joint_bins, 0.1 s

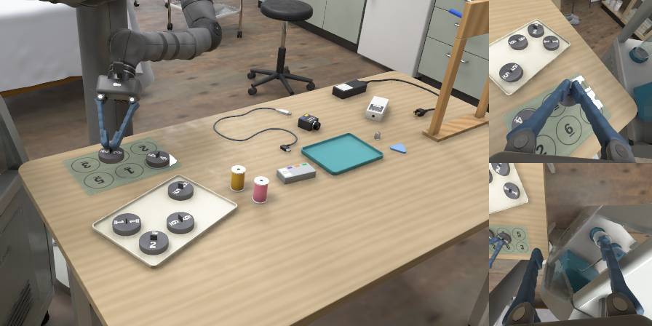R joints 84 3 77 87 50 129 45, 441 -615 278, 0 0 -100, 0 -100 0, 124. L joints 39 -7 -77 90 34 -76 56, 441 -297 92, 45 -57 -69, -79 -62 0, 2. Camera 1366 -908 739, -54 65 -53, 74 67 7

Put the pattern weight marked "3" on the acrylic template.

128 128 128 128 128 128 128 255 122 125 125 131 122 122 133 0
